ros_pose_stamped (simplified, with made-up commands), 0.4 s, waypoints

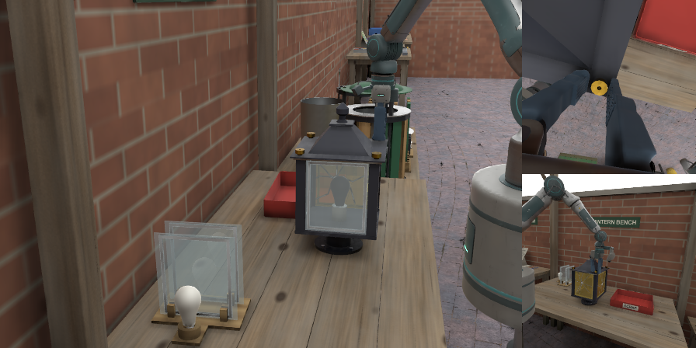R 437 -374 305, 1 0 -100, 12 -99 0, 32. Base. Camera 166 1273 684, 35 -89 -29, -93 -36 -1
pose: {position: {x: 0.4371, y: -0.3742, z: 0.3053}, orientation: {x: -0.998, y: -0.060, z: -0.003, w: 0.002}}
gripper: {position: 0.0324}
base: {forward: 0.0000, left: 0.0000, turn_left: 0.000}

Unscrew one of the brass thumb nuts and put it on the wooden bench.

pose: {position: {x: 0.4292, y: -0.3710, z: 0.3055}, orientation: {x: -0.971, y: 0.239, z: -0.004, w: 0.002}}
gripper: {position: 0.0194}
base: {forward: 0.0001, left: 0.0000, turn_left: 0.000}
